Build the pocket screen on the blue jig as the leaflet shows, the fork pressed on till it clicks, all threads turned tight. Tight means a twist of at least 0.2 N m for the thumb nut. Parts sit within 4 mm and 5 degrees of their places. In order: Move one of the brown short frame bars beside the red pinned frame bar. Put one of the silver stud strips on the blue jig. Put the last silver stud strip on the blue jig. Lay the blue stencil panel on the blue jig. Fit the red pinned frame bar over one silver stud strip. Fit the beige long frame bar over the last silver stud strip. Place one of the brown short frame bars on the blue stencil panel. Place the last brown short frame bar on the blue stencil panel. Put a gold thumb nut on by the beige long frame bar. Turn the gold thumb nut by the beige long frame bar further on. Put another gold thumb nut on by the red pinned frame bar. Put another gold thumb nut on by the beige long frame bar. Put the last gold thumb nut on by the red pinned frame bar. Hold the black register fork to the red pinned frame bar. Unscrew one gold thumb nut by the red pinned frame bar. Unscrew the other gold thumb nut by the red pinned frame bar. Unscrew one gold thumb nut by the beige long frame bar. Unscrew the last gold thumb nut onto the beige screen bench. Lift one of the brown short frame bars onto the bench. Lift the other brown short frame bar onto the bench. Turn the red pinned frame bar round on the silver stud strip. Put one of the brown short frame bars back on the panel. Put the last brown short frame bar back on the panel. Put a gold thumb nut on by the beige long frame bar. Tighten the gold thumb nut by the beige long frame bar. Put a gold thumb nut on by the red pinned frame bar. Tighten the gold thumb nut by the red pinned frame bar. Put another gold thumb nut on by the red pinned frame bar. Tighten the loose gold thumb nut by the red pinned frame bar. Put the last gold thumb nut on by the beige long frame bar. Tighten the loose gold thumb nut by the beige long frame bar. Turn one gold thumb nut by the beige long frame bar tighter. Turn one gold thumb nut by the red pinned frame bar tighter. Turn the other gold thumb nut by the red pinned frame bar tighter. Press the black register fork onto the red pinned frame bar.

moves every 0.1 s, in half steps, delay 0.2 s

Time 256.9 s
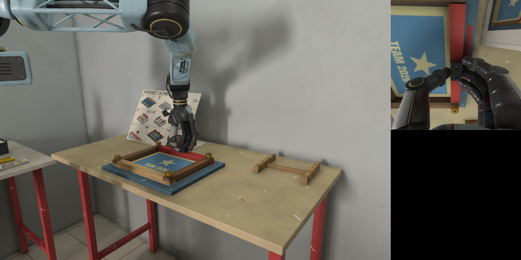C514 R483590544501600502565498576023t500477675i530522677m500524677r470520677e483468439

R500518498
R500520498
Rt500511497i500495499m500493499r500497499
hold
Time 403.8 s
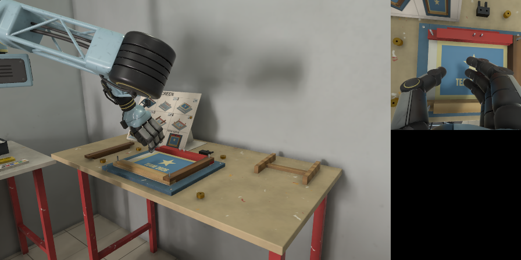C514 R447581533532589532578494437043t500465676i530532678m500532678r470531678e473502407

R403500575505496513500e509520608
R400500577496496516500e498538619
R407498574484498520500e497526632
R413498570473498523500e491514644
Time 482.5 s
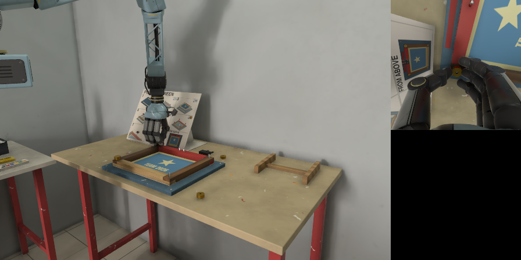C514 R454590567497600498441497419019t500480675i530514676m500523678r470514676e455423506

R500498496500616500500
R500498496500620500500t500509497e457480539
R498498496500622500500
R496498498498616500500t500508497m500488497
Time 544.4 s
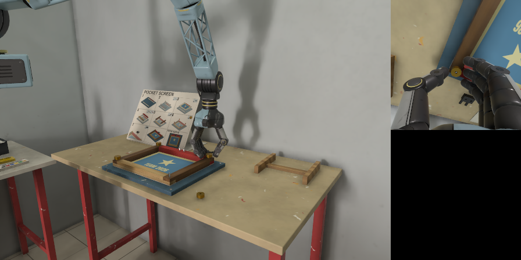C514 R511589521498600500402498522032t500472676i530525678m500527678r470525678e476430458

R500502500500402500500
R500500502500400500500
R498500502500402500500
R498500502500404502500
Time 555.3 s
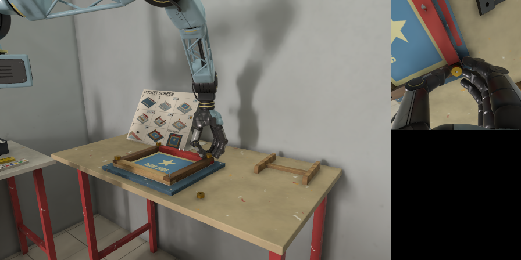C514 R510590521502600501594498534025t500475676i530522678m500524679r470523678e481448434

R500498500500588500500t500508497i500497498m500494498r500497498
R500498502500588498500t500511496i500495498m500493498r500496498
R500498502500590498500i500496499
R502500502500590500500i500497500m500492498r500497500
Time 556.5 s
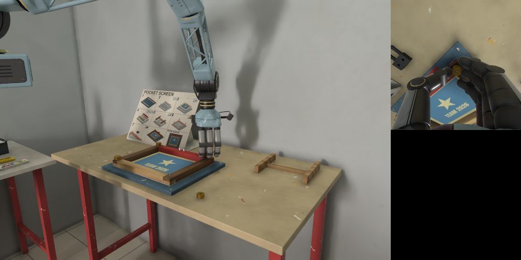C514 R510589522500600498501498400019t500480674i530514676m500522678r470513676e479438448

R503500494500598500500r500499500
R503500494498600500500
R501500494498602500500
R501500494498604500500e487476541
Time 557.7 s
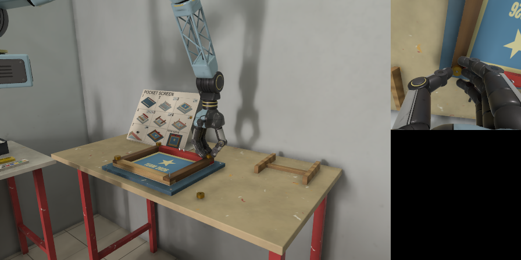C514 R511589521498600501417498556018t500481675i530513676m500523679r470513676e472424469

R496500498500614500500t500501500i500502501m500493498r500502501
R496500500500578502500i500502501m500494498
R498502500t500501500r500502501
R500502500500504500500i500502500m500495498r500502500
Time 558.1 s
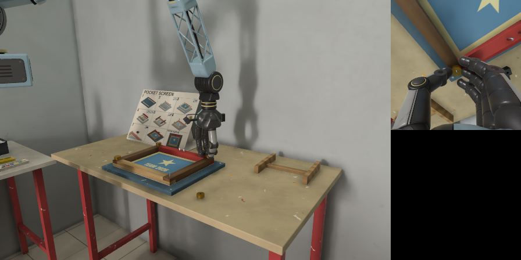C514 R511589521500600503484497599019t500480676i530515677m500523679r470515677e467420480

Rt500501500
hold
Rt500501500m500498499
Rt500501500i500499500m500500501r500499500
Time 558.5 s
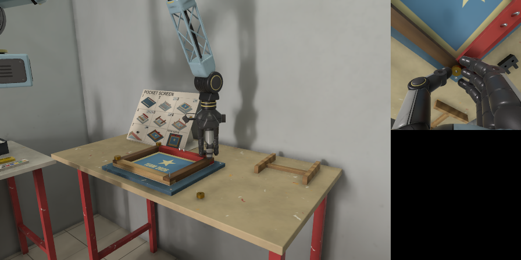C514 R511589521500600503498497600020t500479676i530517678m500522679r470517678e466420482

R498500500500500500500t500500499i500499500m500501500r500500501
Rt500499500i500501500m500501500r500501500
hold
Rt500498500i500502500m500501500r500502500
Rt500495500i500505500m500504500r500505500
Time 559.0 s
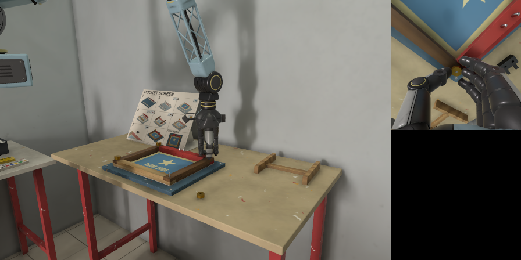C514 R510589521500600502498498600022t500478676i530517678m500524679r470517678e466420482

Rt500490499i500509500m500507499r500509500
Rt500493500m500505499r500509500
Rm500501499
hold
hold
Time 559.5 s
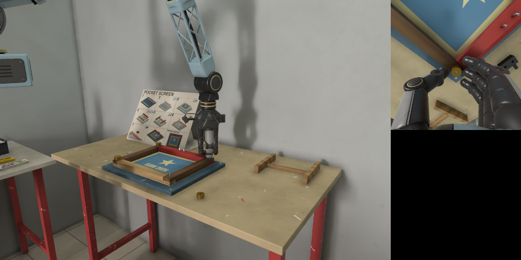C514 R510589521500600502498498600034t500471676i530525678m500529679r470525678e466420482

Rm500499500
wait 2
R500486500
R500470500e498480480
R500446500e496464461
R500434498e498458447
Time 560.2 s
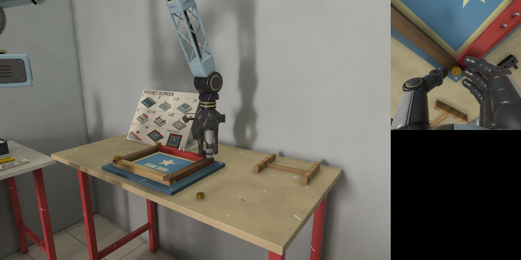C514 R510589521500600502498498600034t500470676i530527678m500528678r470528678e466419482

R502424498e497456441
R500430498e497462441
R500444500e497472453
R500462500e498482470
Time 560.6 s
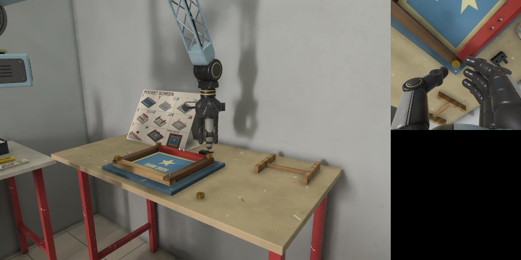C514 R510576521500600502498498600034t500470676i530527678m500528678r470528678e465411473

R500482500e500492484
hold
R500500500
hold
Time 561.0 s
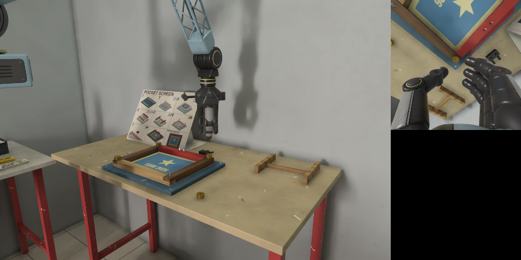C514 R511568521500600503498497600034t500470676i530527678m500528678r470528678e464407466

hold
hold
R498500496
R497502492500496502500
R493504487498492502500
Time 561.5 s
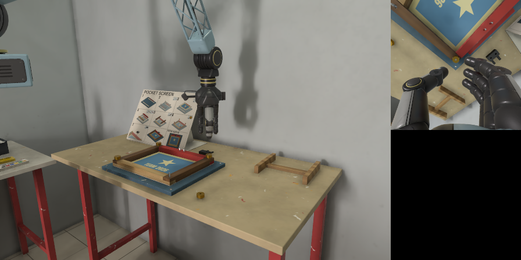C514 R511568521500600502498498600034t500470676i530527678m500528678r470528678e465407466

R492506483498488502500
R488506479498486502500e504502480
R487506472498484502500e507504471
R486506466498480502500e508504467
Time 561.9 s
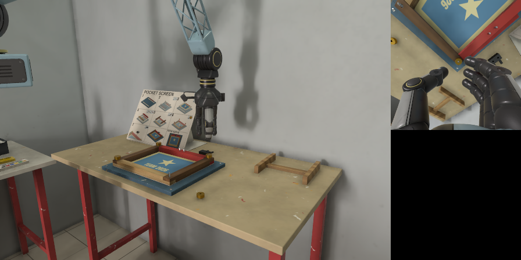C514 R509569517498600501490499600034t500470676i530527678m500528678r470528678e465407463

R484508464496476502500e508504465
R480508461496474504500e508504463
R479508457496472504500e509504459
R479506453498468504500e508504453
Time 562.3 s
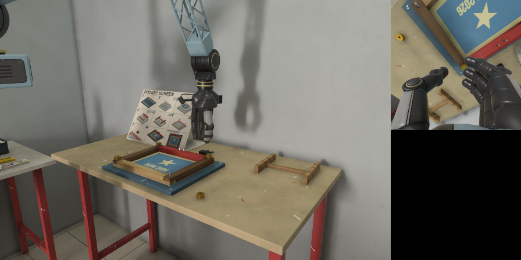C514 R506570511498600499477501597034t500470676i530527678m500528678r470528678e466407458

R478506451498466504500e506504448
R477504453498464504500e506506446
R478504451498462502500e507506444
R478504451498460502500e505506440
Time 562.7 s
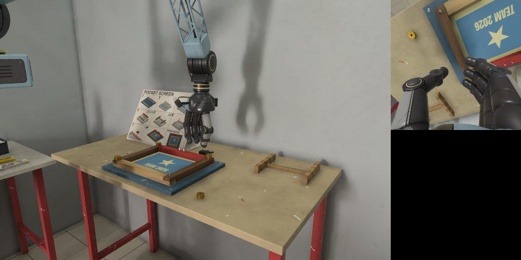C514 R502571502496600496456502590034t500470676i530527678m500528678r470528678e468408449

R478502451498458502500e503508438
R478500451498456502500e500508434
R477498453500454500500e498506431
R479496455500454500500e496506431
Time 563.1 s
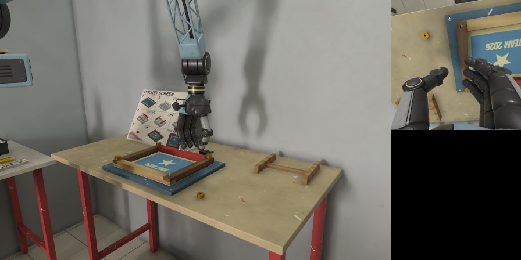C514 R497572492496600493432502573034t500470676i530527678m500528678r470528678e469409437

R483494456500454498500e494506431
R485492458500454498500e492508433
R487488460500454496500e488506428
R488486464501452494500e486506430
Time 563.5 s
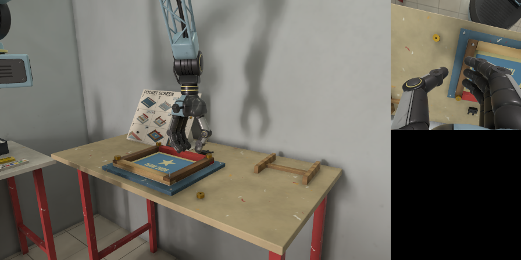C514 R493571483500600493412503547034t500470676i530527678m500528678r470528678e468410423

R492484467499452492500e484506430
R493482471499454492500e482506431
R495482471499456490500e480506433
R497480473499456490500e479506435
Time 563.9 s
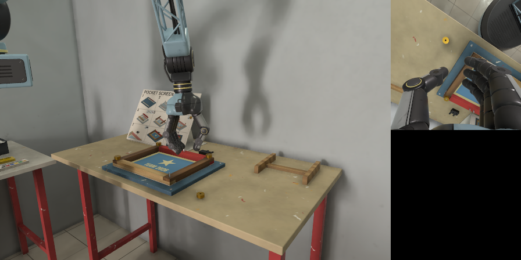C514 R491568476507600494401508514034t500470676i530527678m500528678r470528678e465411409

R499478478499458488500e477504437
R500476480499460488500e475504439
R502474482500462486500e473504438
R504472484498464486500e474504445
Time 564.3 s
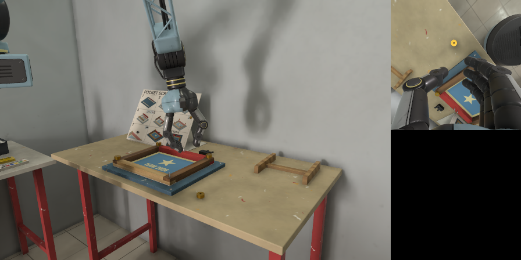C514 R491563471516599497402515484034t500470676i530527678m500528678r470528678e461413396

R504472486498466486500e476506451
R503474488498468486500e475504453
R503474488498470486500e475504455
R503474490498474486500e477504459
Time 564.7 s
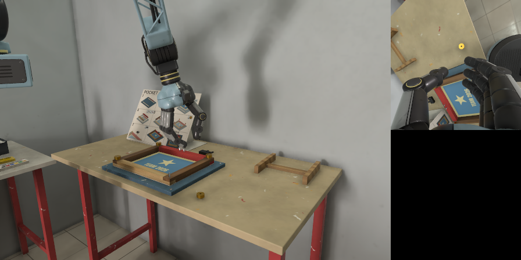C514 R492557467527596501413525458034t500470676i530527678m500528678r470528678e454413382

R505474491498478486500e476504463
R503476492497480488500e478502467
R503480492497482490500e481504472
R502482496497484490500e485504476
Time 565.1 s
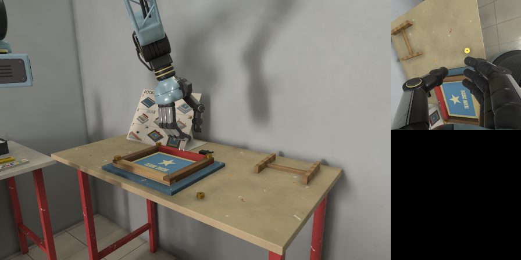C514 R493552466535594504423531444034t500470676i530527678m500528678r470528678e451414376

R502484496497486492500e486504480
R502486496499490494500e488504484
R502490498498494496500e493502489
R500494500
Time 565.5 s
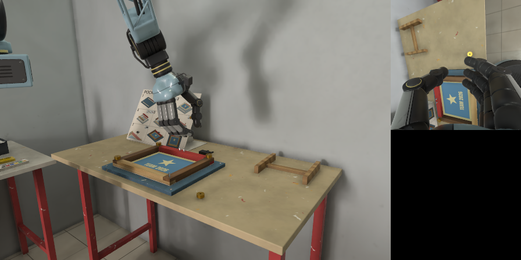C514 R494549465540591507432534436034t500470676i530527678m500528678r470528678e447414371

R500498500500498498500
hold
hold
hold
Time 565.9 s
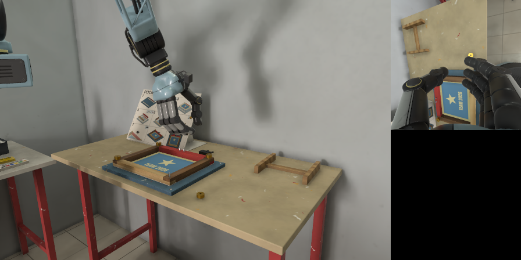C514 R494548464542591507434536434034t500470676i530527678m500528678r470528678e446414370

hold
R502504500494488501500
R502508498486474502500
R504510496482460502500
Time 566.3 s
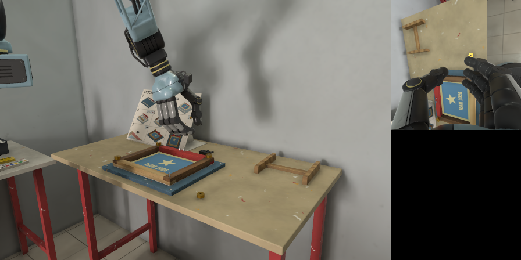C514 R494548464542591507434536434034t500470676i530527678m500528678r470528678e446414369

R504512496479452504500e504466535
R505512495475444503500e507462545
R504514496473438505500e508458551
R504512496473434505500e506456555
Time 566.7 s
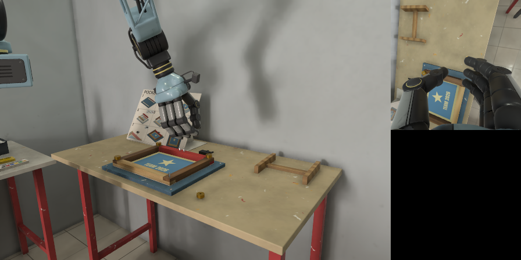C514 R495550464538592507456524413034t500470676i530527678m500528678r470528678e447409375

R504510496473432505500e506458555
R505510495475432505500e506462555
R504512496475432505500e506466555
R504510496475430505500e506470555
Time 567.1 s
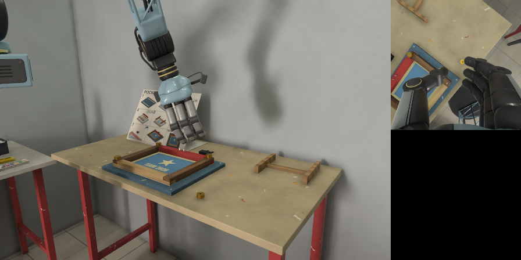C514 R496553463533594506501506400034t500470676i530527678m500528678r470528678e448401386

R504510496477430505500
R504508496479430506500
R504510496479430504500
R504510498479432504500e506488535
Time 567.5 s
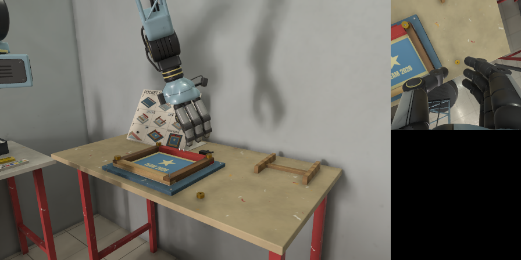C514 R496555462527596505548491412034t500470676i530527678m500528678r470528678e450395396

R502510498481432504500e508494531
R502510496483434504500e507488539
R502510496483434504500e506490535
R502510496483434504500e506500521
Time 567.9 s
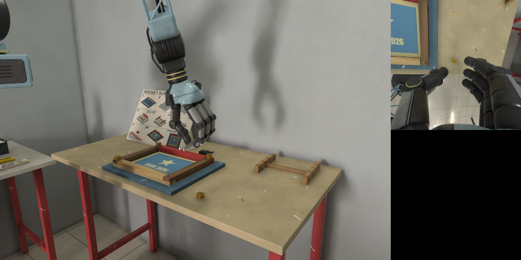C514 R497557461523597504583483447034t500470676i530527678m500528678r470528678e451392404

R502510496485434504500e507508505
R505510495485434504500e509512495
R504512496487432505500
R504512498487432505500
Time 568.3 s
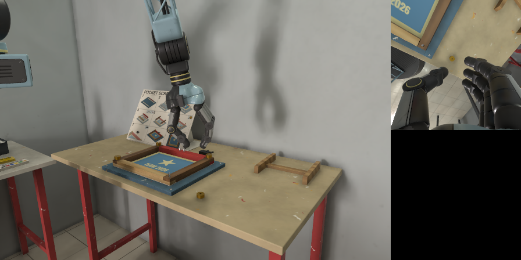C514 R498560460518598503598482497034t500470676i530527678m500528678r470528678e453392409

R504512496487432505500
R505512495488432503500
R503514494490432503500
R505522495492438503500
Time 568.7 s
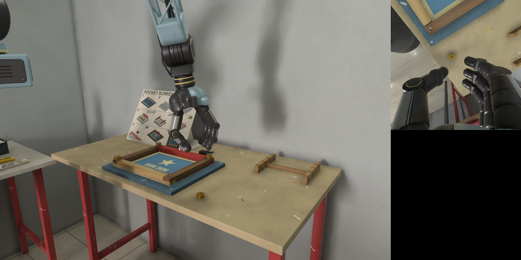C514 R499562460514599503591486539034t500470676i530527678m500528678r470528678e454395406

R509536491492448503500
R511556489493466505500
R511572489497484510500
R509578491498496514500
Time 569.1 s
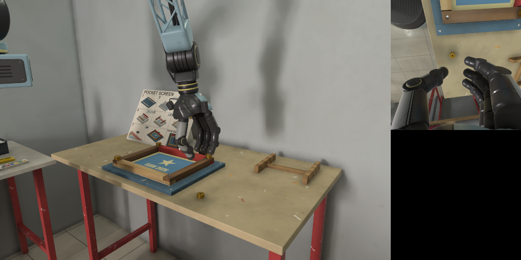C514 R500568458512599502568491573034t500470676i530527678m500528678r470528678e457402402

R507574493498500514500
R504566498499500512500
R500564500
R500558502500500502500
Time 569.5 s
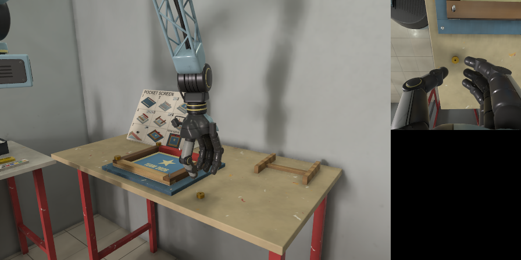C514 R502584457501600501566499576034t500470676i530527678m500528678r470528678e466421399

R500550500
R500534500
R498518500
hold
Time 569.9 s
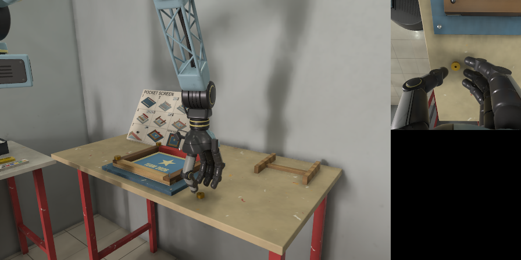C514 R502594457500600500566500576034t500470676i530527678m500528678r470528678e469428400

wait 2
R500500500
R500504500498502500500
R500508500
R500512500
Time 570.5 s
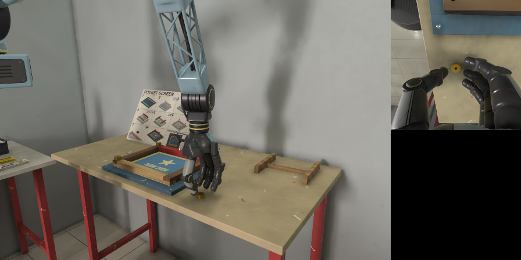C514 R502595457500600501566499576034t500470676i530527678m500528678r470528678e470430401

R500512500
R500512500
R500512500
R500512500
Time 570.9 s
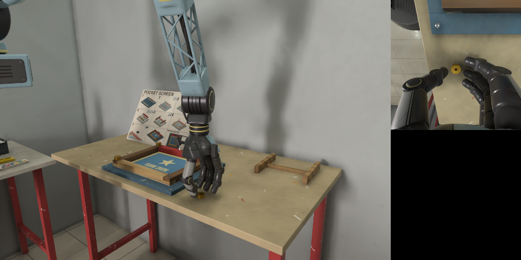C514 R502598457500600500566500575034t500470676i530527678m500528678r470528678e471431402

R500510500
R500508500
R500508500
R500508500
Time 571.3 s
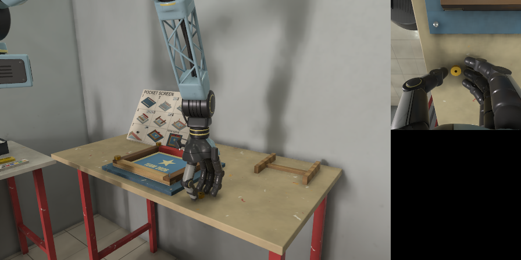C514 R502600457500600500566500575034t500470676i530527678m500528678r470528678e472433402

R500500500
hold
hold
hold
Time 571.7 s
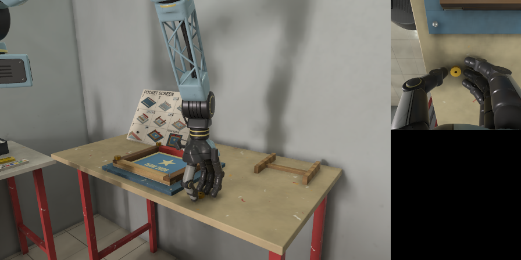C514 R502600457500600500566500575034t500470676i530527678m500528678r470528678e472433403

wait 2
Rt500503500i500499500m500498500r500498500
Rt500505500i500496500m500495500r500495500
Rt500505500
Rt500505500i500496501m500495500r500495500
Rt500505500i500496500m500495500r500495500
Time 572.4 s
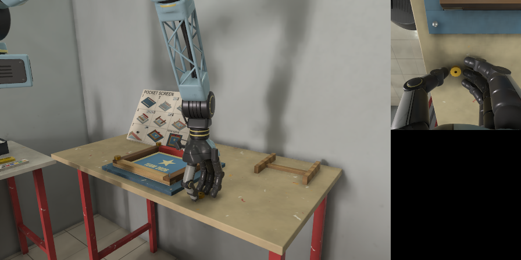C514 R502600457500600500566500575029t500473676i530525678m500525678r470525678e472433403

Rt500505500i500496500m500495500
Rt500503499i500499500m500499500r500499500
Rt500506497i500498499m500497498r500499499
Rt500510496i500497499m500495498r500497499
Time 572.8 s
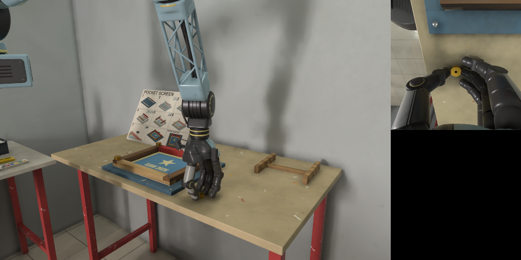C514 R502600457500600500566500575022t500476676i530521678m500522679r470520678e472433402

Rt500510496m500494497r500497498
Rt500509497i500496499m500492498r500496499
Rm500491497
Rm500490497
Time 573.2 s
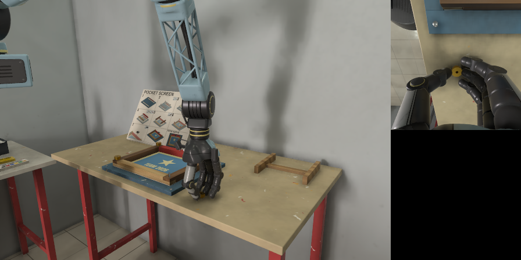C514 R502600457500600500566500575020t500480675i530518677m500523678r470517677e472433402

Rm500489497
Rr500499500
hold
R498486500
R498468500
R496440500500496500500
R490418501502490500500
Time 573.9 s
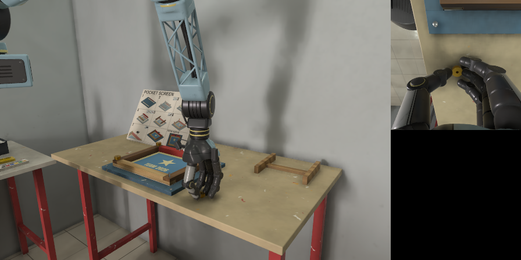C514 R502600457500600500566500575020t500480674i530516676m500524678r470515676e472433402

R464418500504472500500
R427438502508454499500
R403468519510442497500
R399488540511442495500
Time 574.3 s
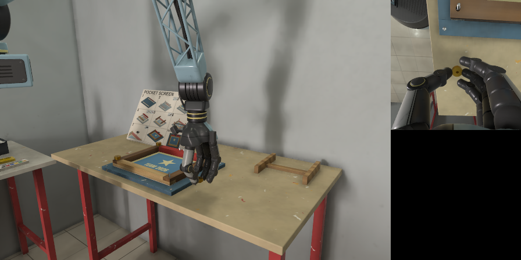C514 R497584457501600502556498583020t500480674i530516676m500524678r470515676e464418397

R418500565506458497500
R442500580502480498500e519504546
R467502575
R480504554
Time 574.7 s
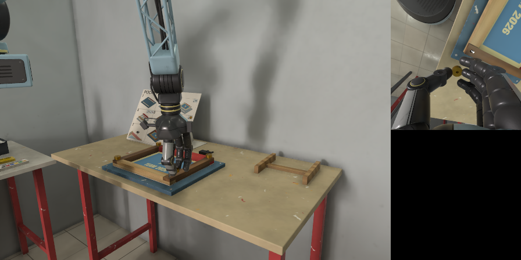C514 R480581464503600508526492596020t500480674i530516676m500524678r470515676e463414399

R491502527502500502500
R495500511t500507498i500499500m500488496
hold
hold
